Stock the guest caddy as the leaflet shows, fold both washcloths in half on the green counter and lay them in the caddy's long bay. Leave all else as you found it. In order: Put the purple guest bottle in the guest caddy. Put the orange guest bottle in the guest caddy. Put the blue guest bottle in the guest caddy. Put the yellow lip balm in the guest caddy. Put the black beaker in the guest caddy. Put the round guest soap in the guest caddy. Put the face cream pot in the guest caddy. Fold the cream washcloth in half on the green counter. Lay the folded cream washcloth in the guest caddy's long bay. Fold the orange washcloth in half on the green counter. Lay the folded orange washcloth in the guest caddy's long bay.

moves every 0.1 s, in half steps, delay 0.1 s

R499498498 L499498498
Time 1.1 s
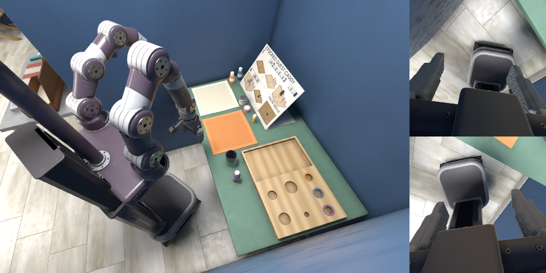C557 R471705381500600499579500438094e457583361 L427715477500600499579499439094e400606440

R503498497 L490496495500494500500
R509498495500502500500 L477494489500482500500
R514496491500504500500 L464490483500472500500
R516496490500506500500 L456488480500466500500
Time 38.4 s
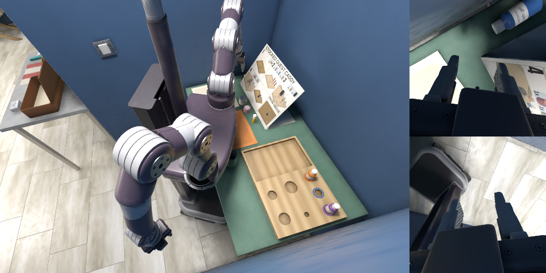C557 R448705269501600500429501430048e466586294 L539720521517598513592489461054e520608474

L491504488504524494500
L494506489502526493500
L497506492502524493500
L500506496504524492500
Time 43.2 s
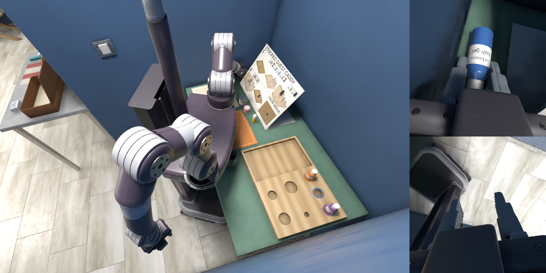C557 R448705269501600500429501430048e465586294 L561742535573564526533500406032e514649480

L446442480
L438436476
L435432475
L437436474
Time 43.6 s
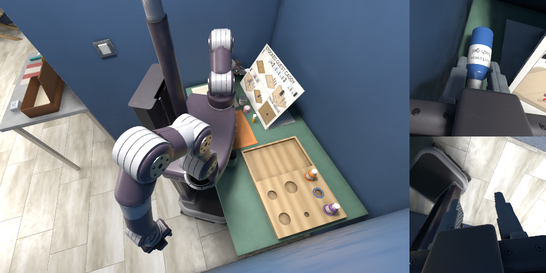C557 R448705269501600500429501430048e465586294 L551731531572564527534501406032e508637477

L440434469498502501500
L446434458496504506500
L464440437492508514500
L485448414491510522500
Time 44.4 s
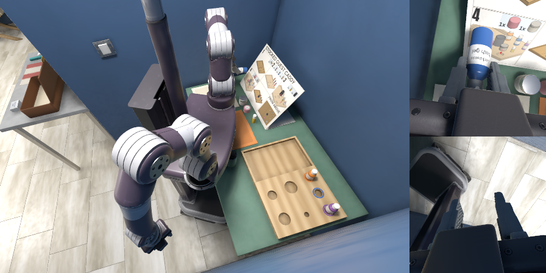C557 R448705269501600500429501430048e465585294 L538710505560578514524499403032e504607459

L528492419494534524500
L525492425495536521500
L523494430497536520500
L524496433498536518500
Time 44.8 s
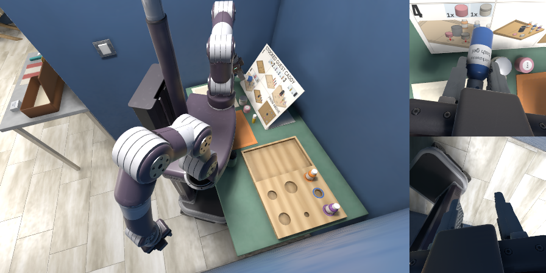C557 R448705269501600500429501430048e465586294 L544708488547588497501497400032e512600452

L523496436498536518500
L522496439500536517500
L522496443502536516500
L522498443501536515500
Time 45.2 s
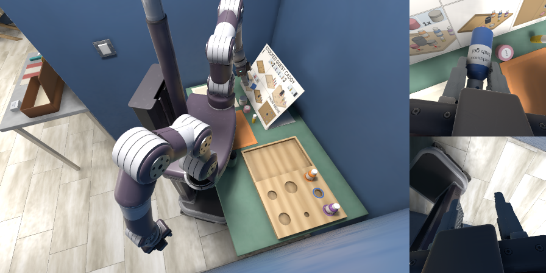C557 R448705269501600500429501430048e465586294 L548708474533594486476494403032e518595448

L520498444503536514500
L519498446503538514500
L519496446504538511500
L519498446506536511500
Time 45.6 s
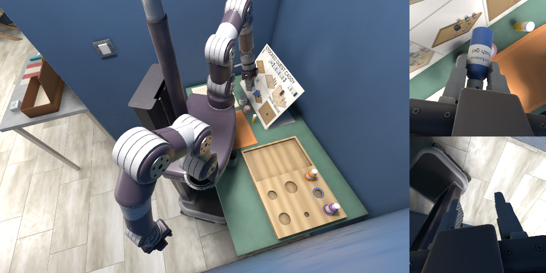C557 R448705269501600500429501430048e465586294 L552708462517597482451492413032e524593443

L519498446506536511500
L519498446506538511500
L519498448507536508500
L517498449507536506500
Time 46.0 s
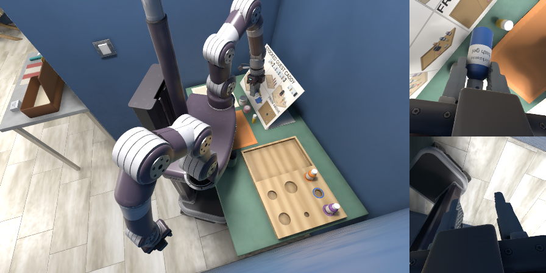C557 R448705269501600500429501430048e465586294 L556707450504599484430491429032e530591436

L517498449507536506500
L517498449507538506500
L518498451508536505500
L518498451508536504500
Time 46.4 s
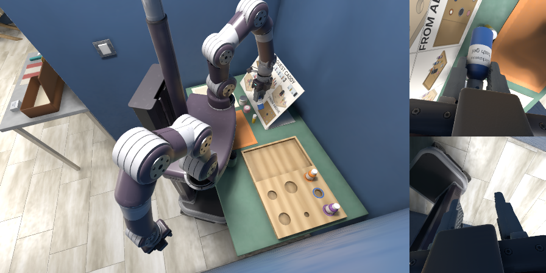C557 R448705269501600500429501430048e465586294 L559707440495599490414491450032e534590429

L520500450508538504500
L518500451508538504500
L519500453509536501500
L518498451508536499500
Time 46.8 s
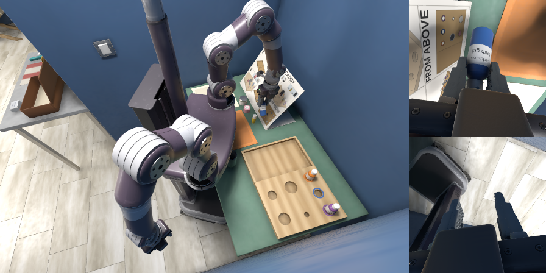C557 R448705269501600500429501430048e465586294 L563707429490600499404490474032e538589421

L520498450508538499500
L520500450509538501500
L518500451508536499500
L519500448508538499500
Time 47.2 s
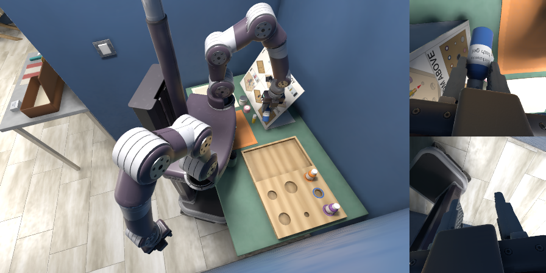C557 R448705269501600500429501430048e465585294 L567707419491599510400491501032e539590413

L519500448508538497500
L521500447508536497500
L520500446507536495500
L520500444507538495500
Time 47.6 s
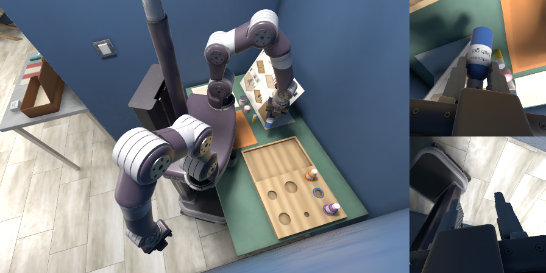C557 R448705269501600500429501430048e465585294 L571707408497598518404492527032e540591405

L522500443507538495500
L523500440508538493500
L523500440507536491500
L522500439505538492500
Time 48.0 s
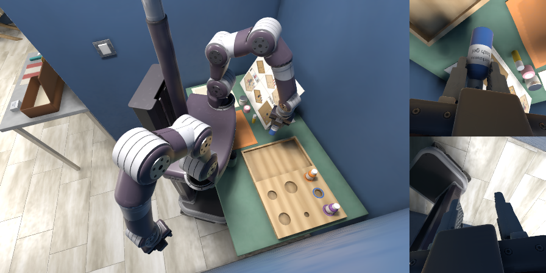C557 R448705269501600500429501430048e465585294 L576707395507597525415493552032e540593397

L523500434505538492500
L522500432505538492500
L523500430505538490500
L522500428504536488500
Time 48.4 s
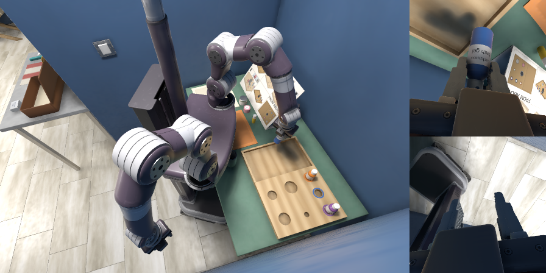C557 R448705268501600500429501430048e465585294 L580707381520594526432494573032e539596389

L522500426501536487500
L524502421501538487500
L527502418501538487500
L529504417501538487500
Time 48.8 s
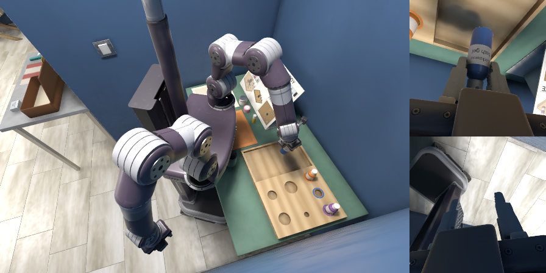C557 R448705268501600500429501430048e465585294 L585708365535591522454497589032e537599381

L534508413501538485500
L537512410500538483500
L541514410498536484500
L546516411498534484500
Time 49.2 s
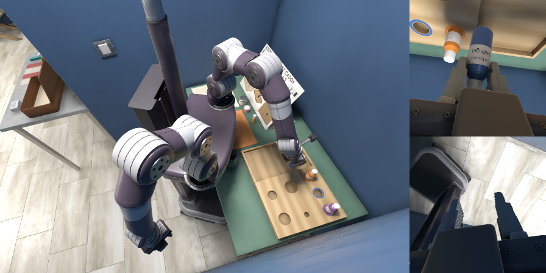C557 R448705268501600500429501430048e465585294 L592710346549586512479498598032e538606373

L550518411498534484500
L551520417498530484500
L545518432497524486500
L535514451496518489500
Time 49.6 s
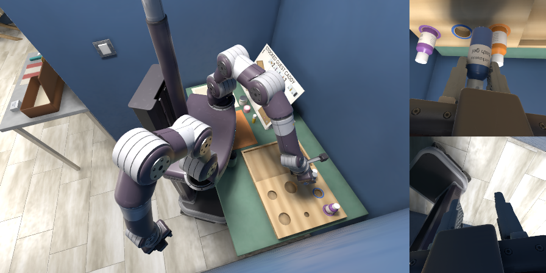C557 R448705268501600500429501430048e465585294 L602714327560580499503499600032e541616365

L521508475
L509502495
hold
L501498504500500500500
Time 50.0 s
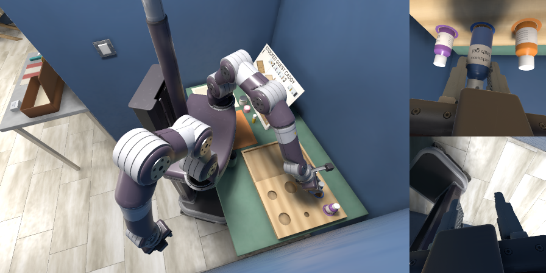C557 R448705268501600500429501430048e465585294 L607716320563577493511500599032e543622363

hold
L503500503
L516504503
L529508502499500498500
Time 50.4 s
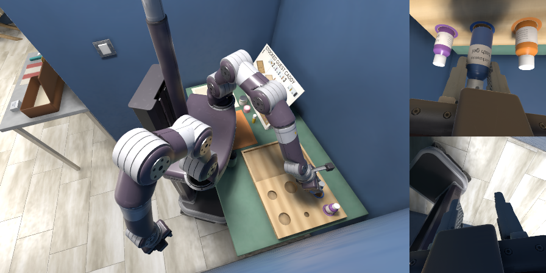C557 R448705268501600501429501430048e465585294 L608716320563577493511500599032e543622363

L535514502
L535516502
L528518500499500498500
L519514499
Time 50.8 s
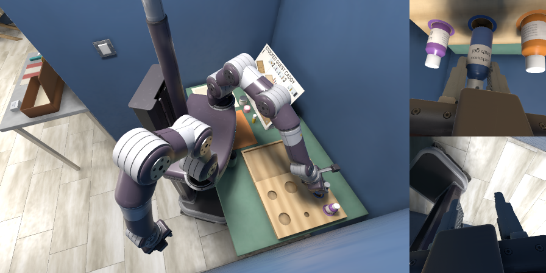C557 R448705268501600500429501430048e465585294 L615720320564577493510500599032e547626362

L507508502
hold
L499498503
hold
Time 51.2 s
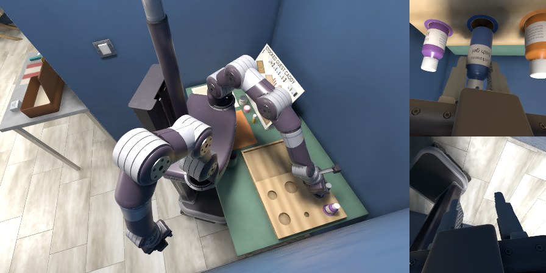C557 R448705268501600501429501430048e465585294 L617722320564576493511500599032e549629362

hold
hold
L499498503
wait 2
L499504503
L498510501
L498514501
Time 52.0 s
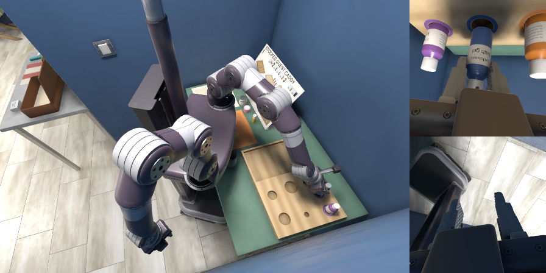C557 R448705268501600501429501430048e465585294 L617722320564576493510500599032e549629362

L498514501
L499516503
L499518503
L499518503
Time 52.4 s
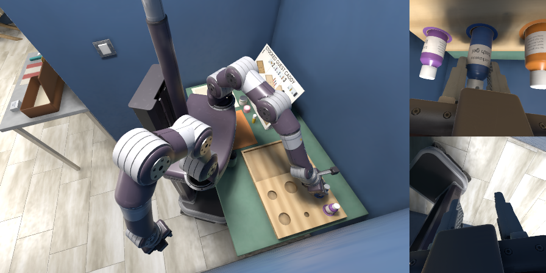C557 R448705268501600501429501430048e465585294 L617725320565576493511500599032e549632362

L499516503
L499510503
hold
hold
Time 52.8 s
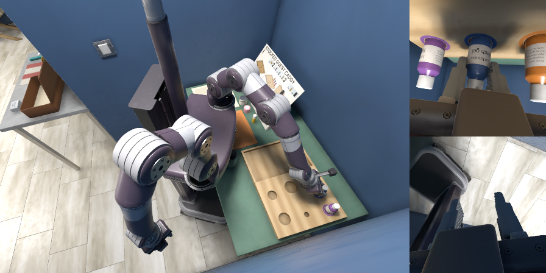C557 R448705268501600501429501430048e465585294 L617729320565576493511500599032e549635361

R530500493500490500500 L499500503500500500516
R562500483500480500500 L501498502
R589498480497470499500 L501494502
R606500480497464497500 L501488502
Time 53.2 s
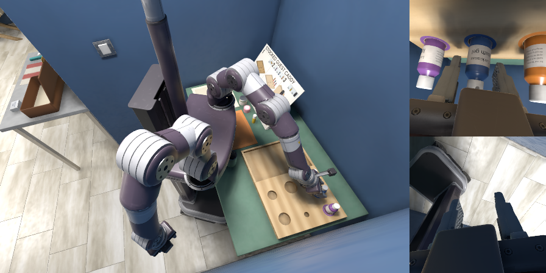C557 R454706267500600501434501425048e469585293 L616729320565576493511500599048e549635361

R615500488499462496500 L498466507501496502500
R619500494498462494500 L495442517499492503500
R616500502498462494500 L485432542500482506500
R618500508498462494500 L476434568502470510500
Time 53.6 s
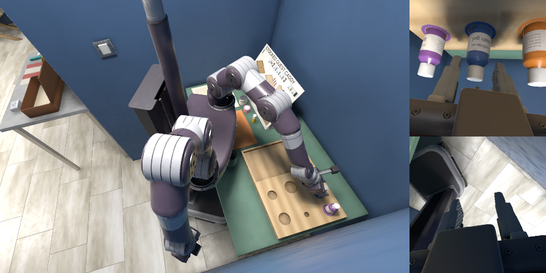C557 R477706263501600500456500410048e480584291 L616722321564577495508500600048e548629362

R617500517497464492500 L472446581500464513500
R617500523499466492500 L472460581500462513500
R615500530499468492500 L473468578500462511500
R613500535500468494500 L472474574498462511500
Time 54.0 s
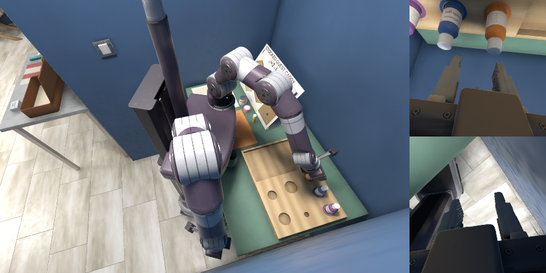C557 R501707266504600499481500402048e492585292 L611711336558581508485501599048e546615368

R611498542500470494500 L472478574498462511500
R610498549501474491500 L473480572498462511500
R607500554501476491500 L472482568496462512500
R603500560502478493497 L473484565496462512500
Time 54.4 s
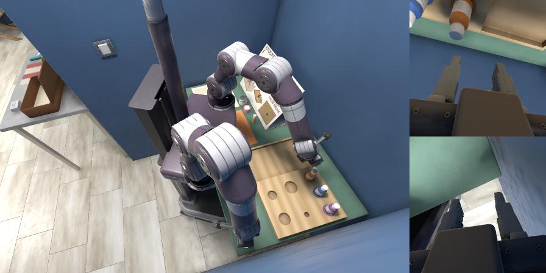C557 R524707274507600500502500400048e504585296 L605706350547586520460501591048e545607373

R601498565502482493497 L474486563495462510500
R596498569502484493500 L475488560495462510500
R592500575502486493500 L475488560493464509500
R589500580502488493500 L475488558493464509500
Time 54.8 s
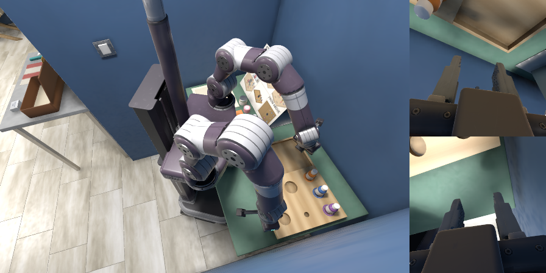C557 R545708287509600502516500401045e516587302 L600704363534590527437500577048e545602379

R585500586504488492500 L474488557493462509500
R582502589504490492497 L476490556492462507500
R574502592502492493500 L475492554492462507500
R572502597502492495500 L475492554492462507500
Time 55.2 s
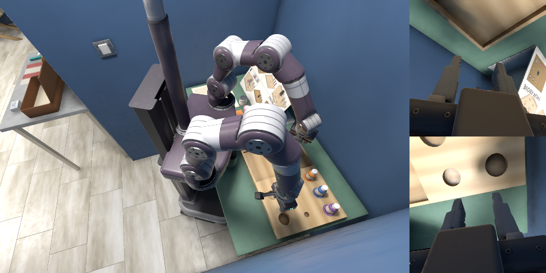C557 R563709304513599503524500403042e525589310 L595702374521593529419501558048e544597385

R565504602504492494500 L476492551491462505500
R560504606504492494500 L476492551491464505500
R552506607502492495500 L478492549492464503500
R548506608502492495500 L477492547492464503500
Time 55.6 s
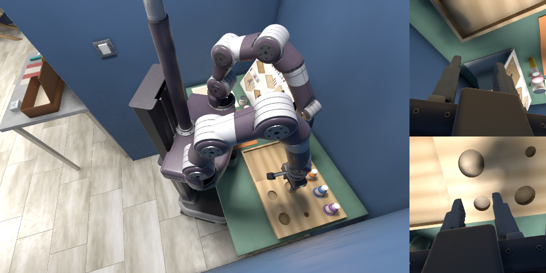C557 R577710324515599505530500405042e533593322 L590700385510596526406500534048e544594392

R542508613502492495500 L477494547491462503500
R533512613503492497500 L479492546490462502500
R527516614503492497500 L479494546492464501500
R520520608503490497500 L478494544492464501500
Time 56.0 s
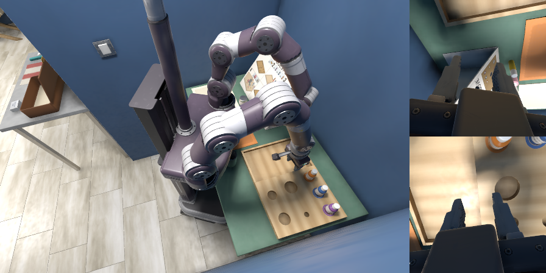C557 R586713347517598506535499406042e538598335 L586699395502598521400500507048e542591399

R513524587503492497500 L480496544492464501500
R505526560503494497500 L480496544493464498500
R500518530 L479496546493464498500
L478496544493464498500
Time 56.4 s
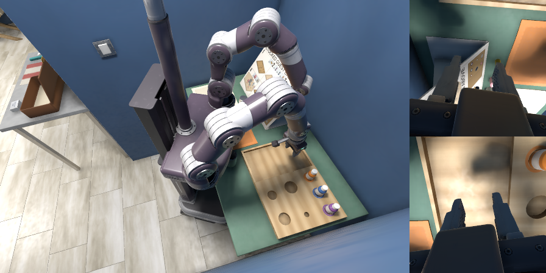C557 R589718365518598507540499409042e541604345 L582699404497599514402500481048e540589406

R498498501 L480496544495462498500
L480498544495462498500
L481500546495464498500
L481500546494464496500
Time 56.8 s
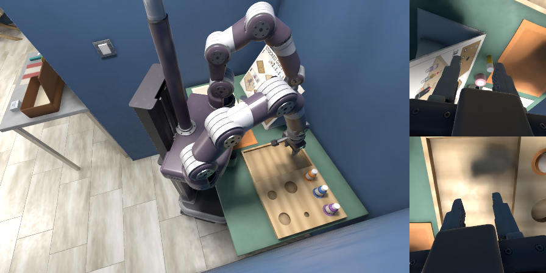C557 R589719366519598508541500409042e541605346 L578698414496600508411500454048e537587412

L479500546496464495500
L479502546497464497500
L479506548497462497500
L481512547496464495500
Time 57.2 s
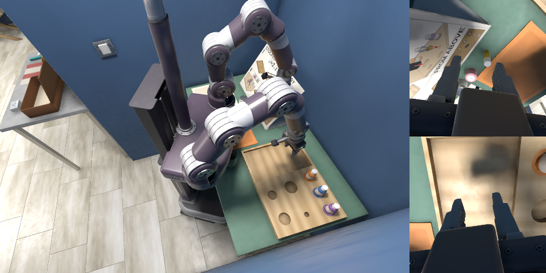C557 R589719366519598508541500409042e541605346 L574699424497600503426500433048e534586417

L483520540499470496500
L487522528499478498500
L492514514501488497500
hold
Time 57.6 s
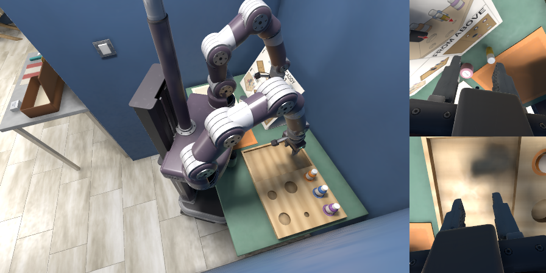C557 R589719366519598508541500409042e541605346 L571703433499600499443499418048e534588422

hold
hold
Le517494506
hold
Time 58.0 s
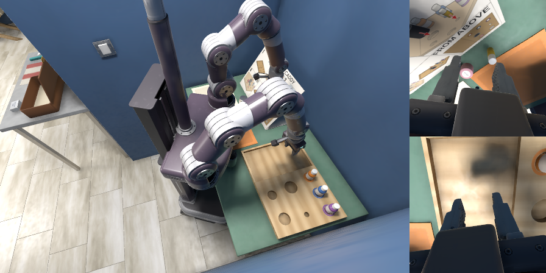C557 R589719366519598508541500409042e541605346 L571704433500600500445500417048e534588422

R496498500
hold
hold
hold
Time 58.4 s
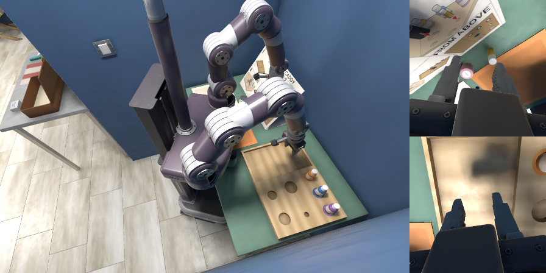C557 R589719366519598508541500409042e541605346 L571704433500600500445500417048e535588422

R497498499
hold
B497502503
B490509511
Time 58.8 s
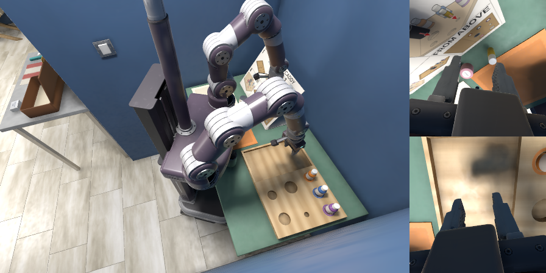C557 R589719366519598508541500409042e541605346 L571704433500600500445500417048e535588422

B479518522
B468527532
L493500509 B459534541
B454538546
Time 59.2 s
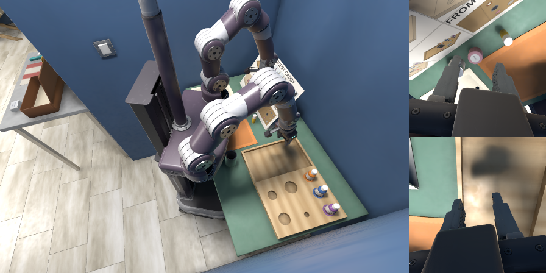C557 R581719384518598510547500412042e536605358 L558703449500600501451501413048e526587433

B453539548
B455537546
B460532541
B469525532
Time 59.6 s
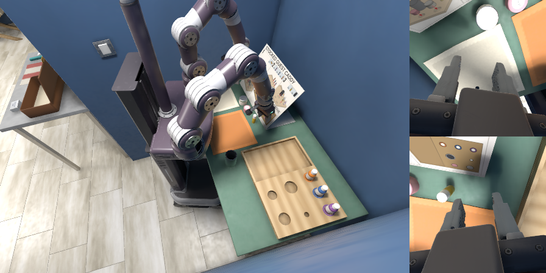C557 R562719418517598512559500419042e522605385 L531704480500600500463500407048e502588459

B479518522
B491508510
hold
hold
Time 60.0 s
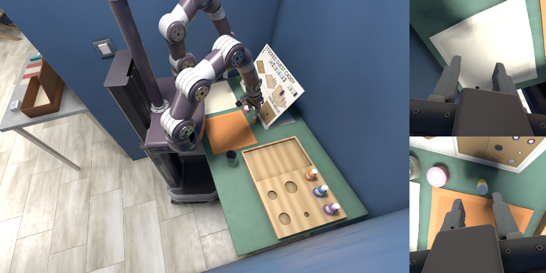C557 R553718430516598513563499423042e513605398 L518704490501600500468500405048e488587469

hold
hold
hold
hold
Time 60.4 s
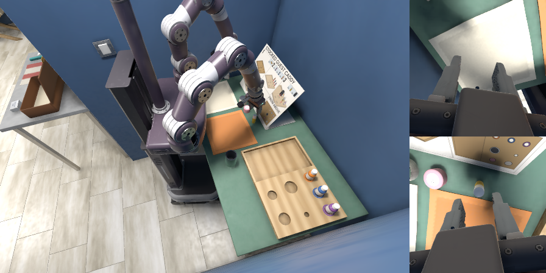C557 R554719429516598513563500422042e514605397 L520704489500600500468500405048e488588469

hold
hold
R495514491
R491528488
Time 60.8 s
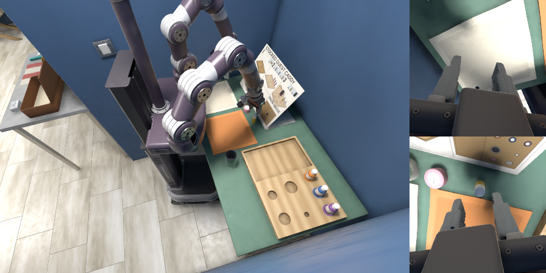C557 R554719429516598513563500422042e514605397 L520704489500600500468500405048e488588470

R495534491500502500500
R500530496
R499518498
hold
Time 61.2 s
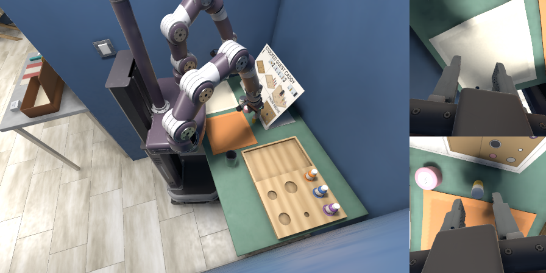C557 R554726428516598513562500422042e516609399 L519704490500600500468500405048e488588470

hold
R499498496
hold
R499502498500500500493
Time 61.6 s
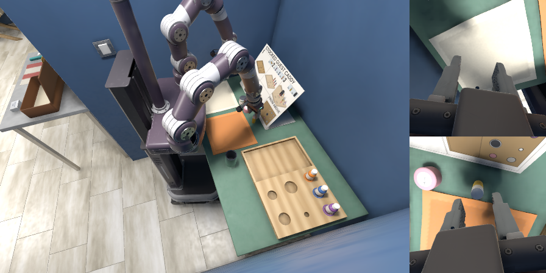C557 R554726428516598513562500422042e516610399 L519704490500600500468500405048e488588470

R503524503
R509546507500500500496
R510554509
R508546505501500497495
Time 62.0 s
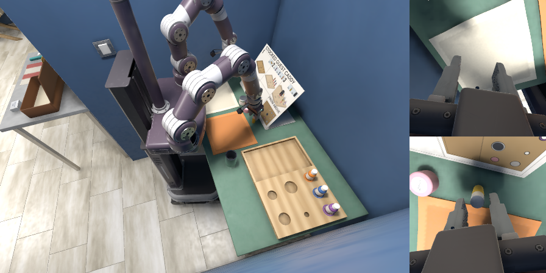C557 R555733429515598512562500422035e518615401 L519704490500600500468500405048e488588470

R503528501
R500512500502500499483
hold
R497502499
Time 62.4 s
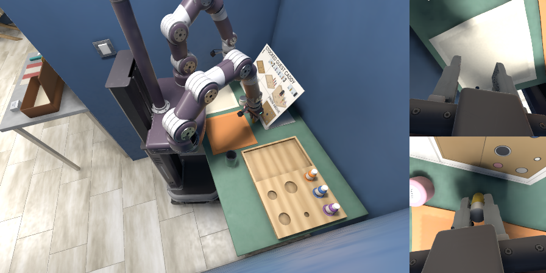C557 R556738430516598513563500422020e520620402 L519704490500600500468500405048e488588469

hold
hold
R500474489500502500500
R506448475500504500500
